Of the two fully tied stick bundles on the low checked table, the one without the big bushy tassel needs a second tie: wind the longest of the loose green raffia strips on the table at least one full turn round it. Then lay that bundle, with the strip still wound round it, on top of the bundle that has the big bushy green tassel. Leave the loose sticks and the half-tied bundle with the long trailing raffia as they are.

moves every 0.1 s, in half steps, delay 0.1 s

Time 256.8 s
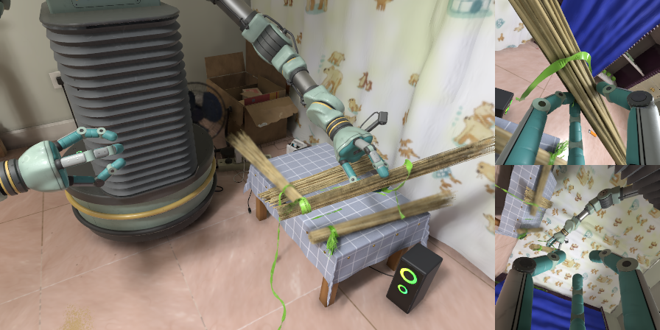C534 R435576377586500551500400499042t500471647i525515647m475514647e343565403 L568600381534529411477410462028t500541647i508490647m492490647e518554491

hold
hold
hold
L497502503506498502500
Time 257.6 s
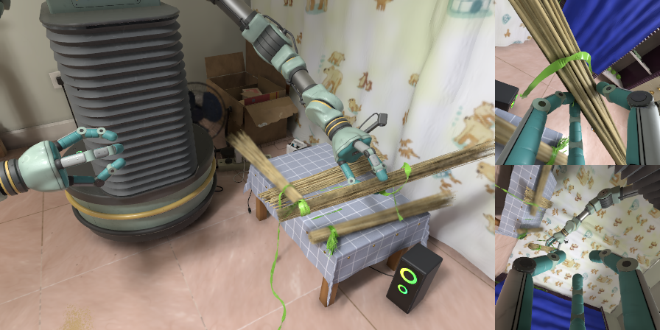C534 R435576377586500551500400499042t500471647i525515647m475514647e343565403 L568603382536536414481413455028t500541647i508490647m492490647e518554491

L488532511538486513500
L488534511538486513500
L487536513538486513500
L488536511538486513500
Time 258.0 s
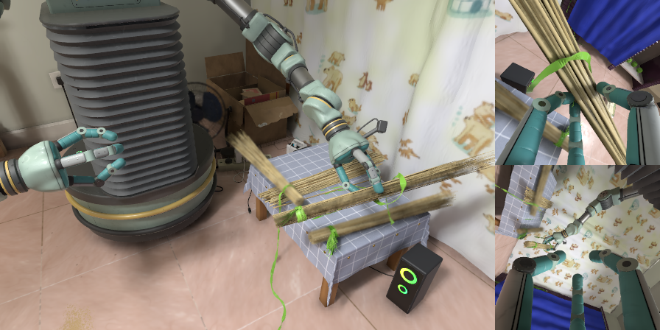C534 R435576377586500551500400499042t500471647i525515647m475514647e343565403 L567609384538556426491423437028t500541647i508490647m492490647e518553489

L490538511537486515500
L490558509532486517500
L490578511525484519500
L482580523523482520500
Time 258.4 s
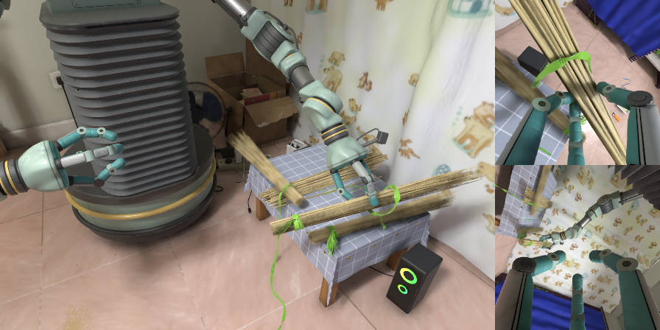C534 R435576377586500551500400499042t500471647i525515647m475514647e343565403 L565618386538572442502436423028t500541647i508490647m492490647e517550482

L475568536523478518500
L470552545525478519500
L473544542525478519500
L478534535527480522500
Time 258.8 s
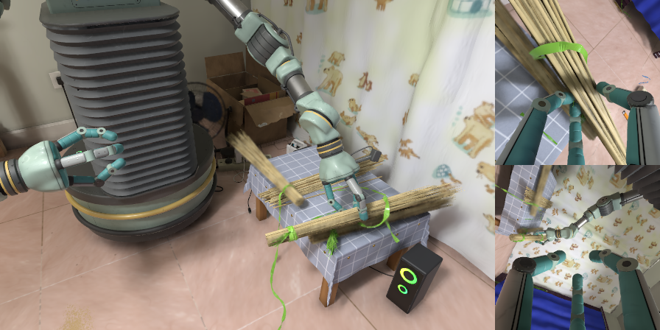C534 R435576377586500551500400499042t500471647i525515647m475514647e343565403 L562630391535582456517448416028t500541647i508490647m492490647e513551475

L483524526524484523500
L487512515517490518500
hold
L496498505
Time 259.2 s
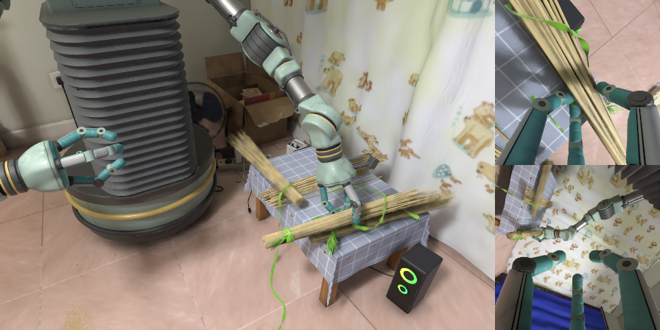C534 R435576377586500551500400499042t500471647i525515647m475514647e343565403 L559635395529591469530461413028t500541647i508490647m492490647e510549468

hold
hold
hold
hold
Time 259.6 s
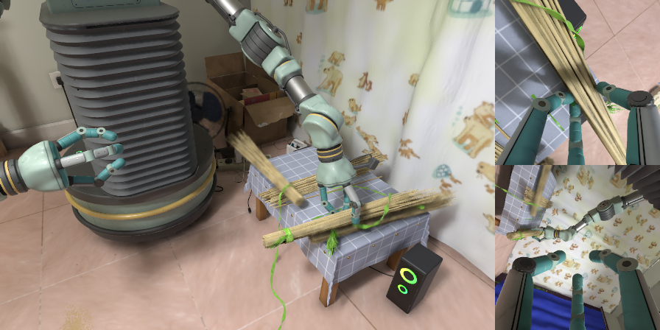C534 R435576377586500551500400499042t500471647i525515647m475514647e343565403 L559635395528591470530462413028t500541647i508490647m492490647e509548466

hold
hold
hold
Lt500509500i508495500m492495500
Lt500514499i509495499m491495499
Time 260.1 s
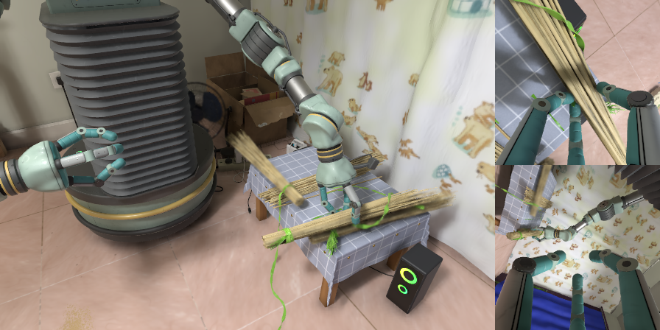C534 R435576377586500551500400499042t500471647i525515647m475514647e343565403 L559635395528591470530462413028t500541647i508490647m492490647e509548466

Lt500518499
L497498501t500510499i507496500m493497500
Lt500497501i502501501m498501501
Lt500491501i500504501m500503501
